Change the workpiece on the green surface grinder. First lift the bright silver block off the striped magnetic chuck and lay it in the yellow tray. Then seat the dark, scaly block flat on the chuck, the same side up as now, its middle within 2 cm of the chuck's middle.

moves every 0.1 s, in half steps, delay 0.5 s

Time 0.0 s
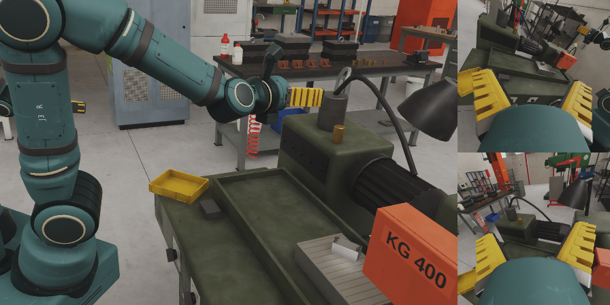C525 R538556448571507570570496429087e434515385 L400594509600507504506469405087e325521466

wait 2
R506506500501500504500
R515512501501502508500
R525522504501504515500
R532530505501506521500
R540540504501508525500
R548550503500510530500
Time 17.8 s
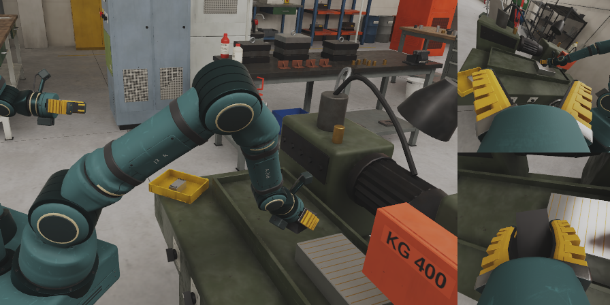C525 R557647465556566550567500425048e501547398 L400594509600507504506469405087e325521466

R549532458500512500500
R529528474
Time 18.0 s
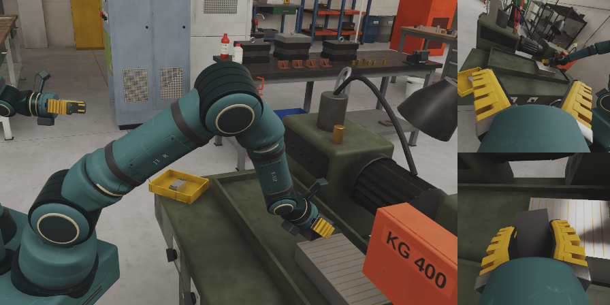C525 R566647457562566542556500417048e502547398 L400594509600507504506469405087e325521466

R509510490499502498500
hold
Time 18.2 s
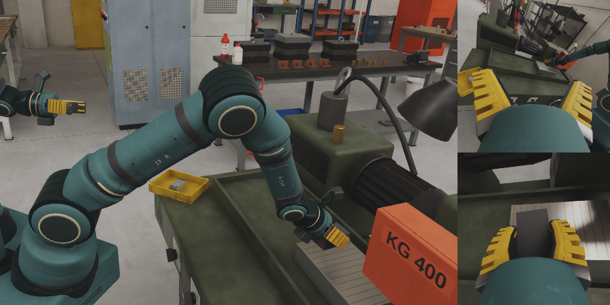C525 R575649451567566534545500411048e504549400 L400594509600507504506469405087e325521466

hold
R498494501
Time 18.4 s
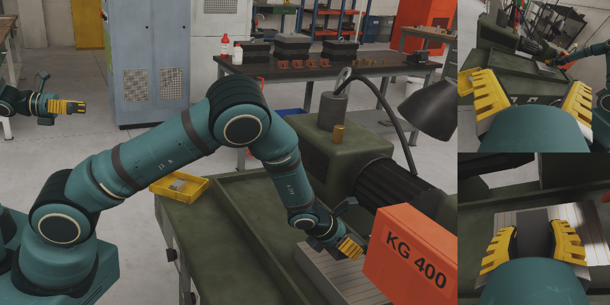C525 R582653445569566529538500408048e506553400 L400594509600507504506469405087e325521466

hold
hold
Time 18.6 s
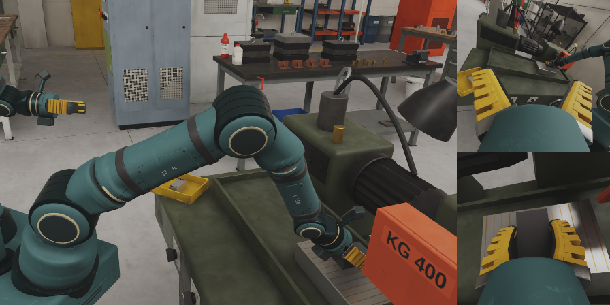C525 R585656443569566528537500407048e509557398 L400594509600507504506469405087e325521466

R498494501
hold
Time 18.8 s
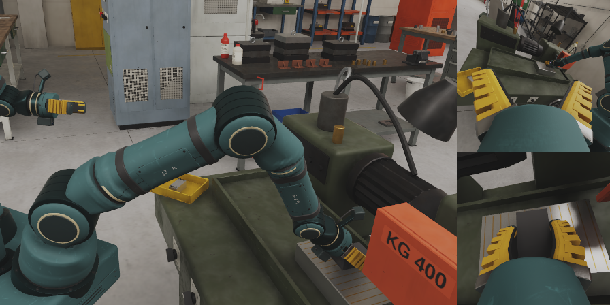C525 R585656443570566527537500407048e509557399 L400594509600507504506469405087e325521466

R498494501
hold
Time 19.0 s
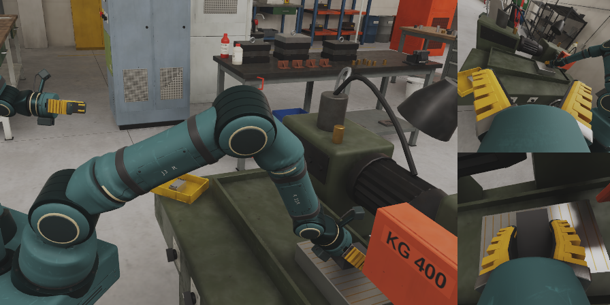C525 R585656443570566527537500407048e509557399 L400594509600507504506469405087e325521466

hold
R499506498
R499518498
R499522498
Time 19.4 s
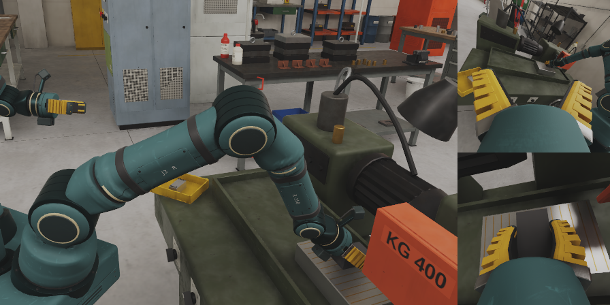C525 R585656443570566527537500407048e509557399 L400594509600507504506469405087e325521466

R500516500
R497508499
R497504499
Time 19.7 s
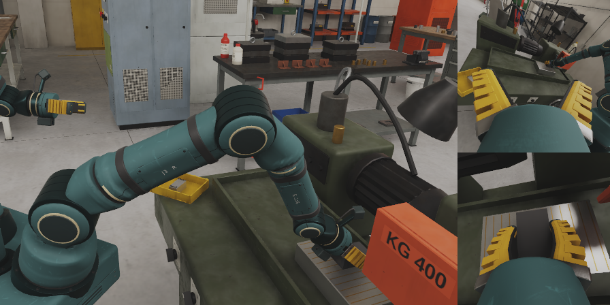C525 R585656443570566527537500407048e509557399 L400594509600507504506469405087e325521466

hold
R497498499
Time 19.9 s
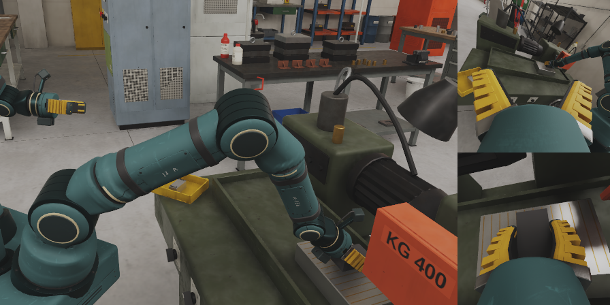C525 R585659443570566527537500407048e510559399 L400594509600507504506469405087e325521466

hold
hold
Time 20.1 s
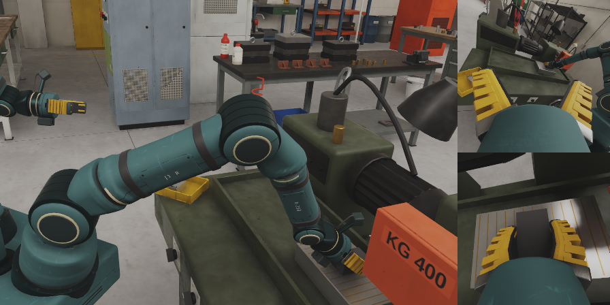C525 R585661443570566528537500407048e511561399 L400594509600507504506469405087e325521466

R500502500500498500521
hold
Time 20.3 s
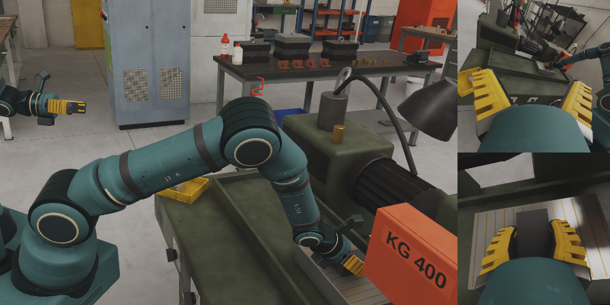C525 R585662443570566528537500407048e511561398 L400594509600507504506469405087e325521466

R499502498500500500500
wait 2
R498500501
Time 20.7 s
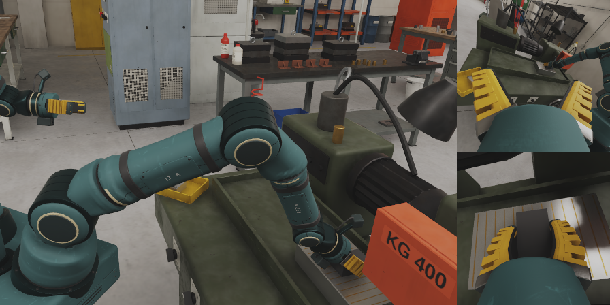C525 R585662443570566528537500407048e511561399 L400594509600507504506469405087e325521466

R494490500500500500516
R485470499
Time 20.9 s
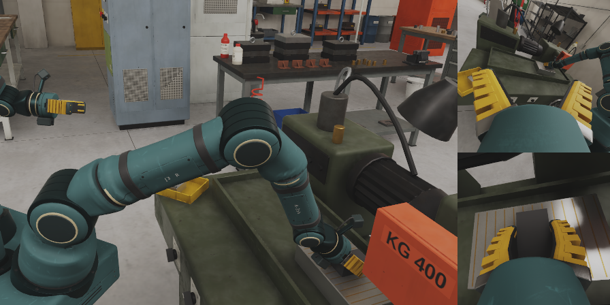C525 R585662443570566528538500407049e512562398 L400594509600507504506469405087e325521466

R467452493
R448440485
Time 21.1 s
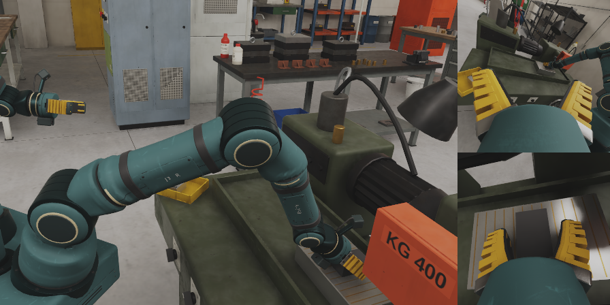C525 R585662443570566528537500407071e512562398 L400594509600507504506469405087e325521466

R436436477
R432434472
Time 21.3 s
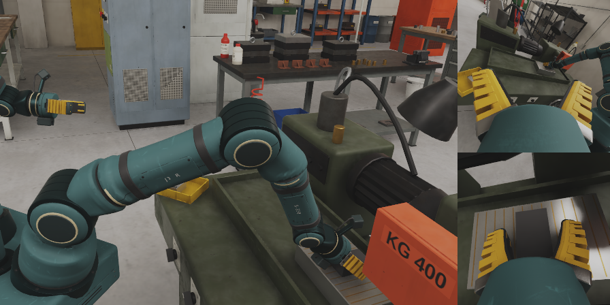C525 R585662443570566528537500407071e512562398 L400594509600507504506469405087e325521466

R438438470
R450446474
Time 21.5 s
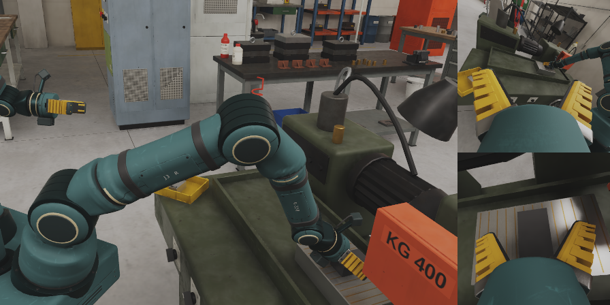C525 R584659443570566528537500407087e510559398 L400594509600507504506469405087e325521466

R467464480
R486484492
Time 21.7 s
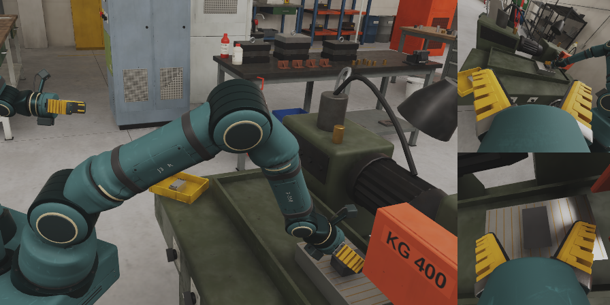C525 R578653441570566528537500407087e505552396 L400594509600507504506469405087e325521466

hold
hold
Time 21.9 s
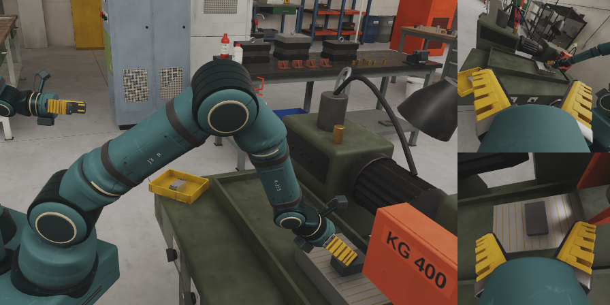C525 R570645438570566528537500407087e499544394 L400594509600507504506469405087e325521466

hold
hold
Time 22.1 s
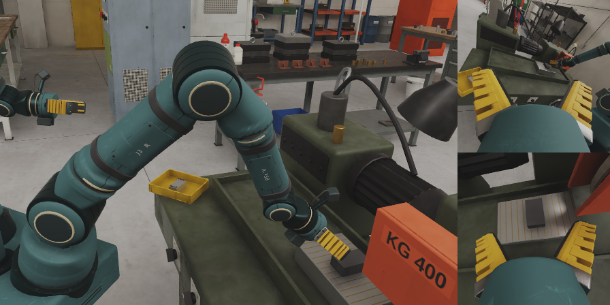C525 R565639435570566528537500407087e492538392 L400594509600507504506469405087e325521466

hold
R500500500
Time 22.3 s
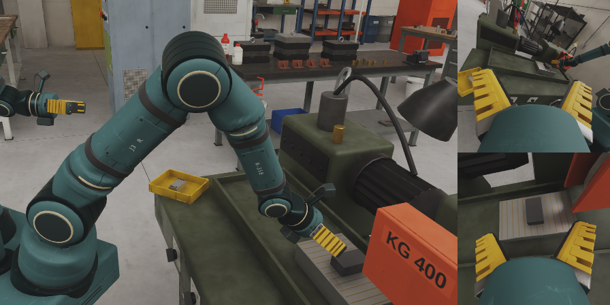C525 R563637434570566528537500407087e490535392 L400594509600507504506469405087e325521466

hold
hold
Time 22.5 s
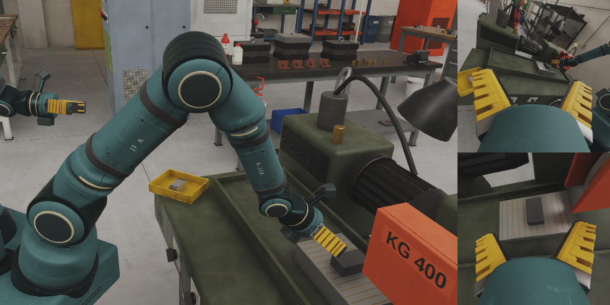C525 R563637434570566528537500407087e490536392 L400594509600507504506469405087e325521466

hold
hold
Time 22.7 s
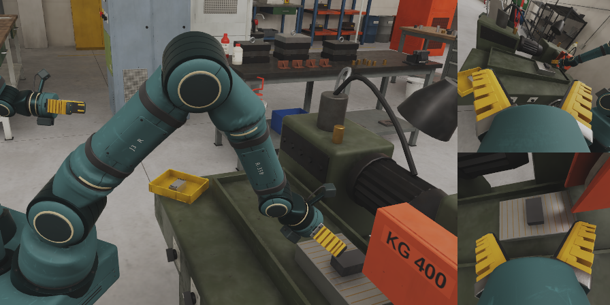C525 R563637434570566528537500407087e490536392 L400594509600507504506469405087e325521466

hold
hold
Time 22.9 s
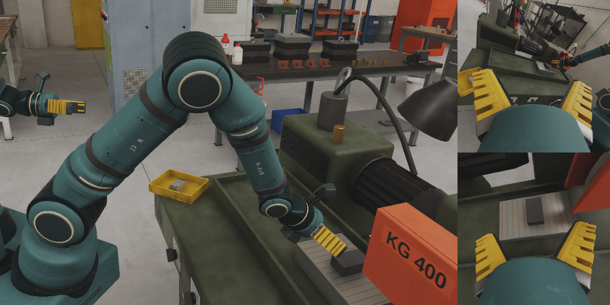C525 R563637434570566528537500407087e490536392 L400594509600507504506469405087e325521466

hold
hold
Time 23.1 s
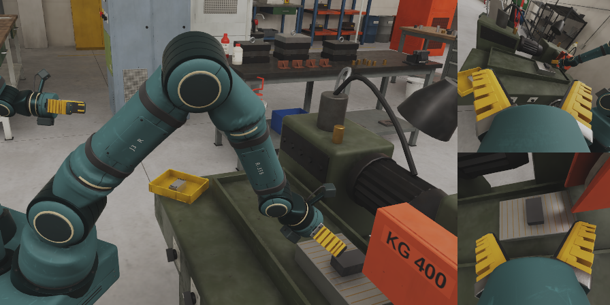C525 R563637434570566528537500407087e490536392 L400594509600507504506469405087e325521466

hold
hold
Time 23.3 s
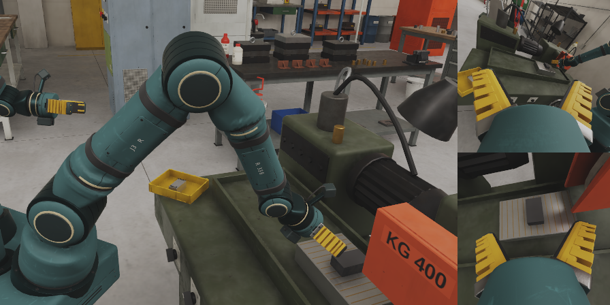C525 R563637434570566528537500407087e490535392 L400594509600507504506469405087e325521466

done
